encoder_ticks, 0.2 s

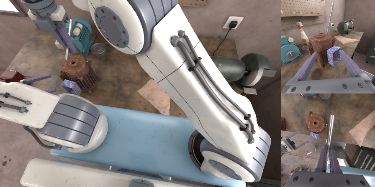R joints -63 46 52 0 84 -123, 529 291 370, 0 0 -100, 11 -99 0, 8. L joints 84 73 81 44 95 18, 481 469 169, 62 -75 -23, -77 -64 0, 80. Torso joints 904. Camera 221 -9 726, 43 8 -90, 16 -99 -1
1330,2566,2635,2047,2999,644,8,3004,2884,2972,2552,3133,2257,80,904

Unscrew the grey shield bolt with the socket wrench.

1323,2561,2642,2047,2995,773,4,3004,2884,2972,2552,3133,2257,80,904
